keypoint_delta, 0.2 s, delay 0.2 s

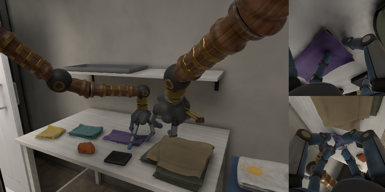R 89 315 740, -2 79 62, -99 6 -11, 46, tips 0 -33 179, 33 0 179, 0 33 179, -33 0 179. L -33 520 1028, -6 100 3, 90 6 -43, 42, tips 0 31 179, 146 0 157, 0 -30 179, -143 0 160. Base. Camera 545, -1 25 97, 100 3 0

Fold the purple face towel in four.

R500500500505500501496500500t500500500i500500500m500500500r499500500 L500503500503499498495499502t500500500i500500500m500499501r496500496 B500500500
